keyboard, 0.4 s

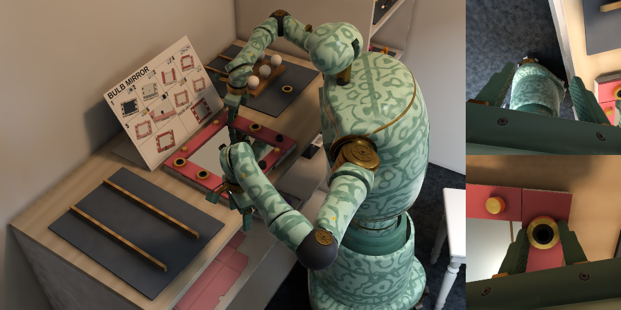R -62 1202 1502, -15 99 6, 34 0 94, 37. L -37 1100 945, -1 100 0, -43 -1 90, 72. Base. Camera 2029, -4 68 73, 100 5 0

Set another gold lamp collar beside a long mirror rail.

R> d1 r1 z15
